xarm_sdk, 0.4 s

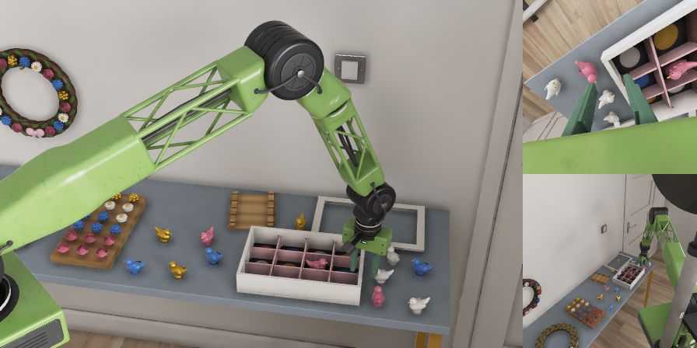R 934 -169 85, 0 0 -100, -42 91 1, 44. Base. Camera -139 -1113 1339, 51 65 -56, 78 -63 -2
arm.set_servo_cartesian([933.6, -168.5, 85.2, 179.7, -0.1, -155.0])
arm.set_gripper_position(363)
base.move(0.0, 0.0, 0.0)

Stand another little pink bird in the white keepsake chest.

arm.set_servo_cartesian([942.8, -210.3, 79.7, 180.0, 0.0, -131.8])
base.move(-0.1, 0.2, 0.0)
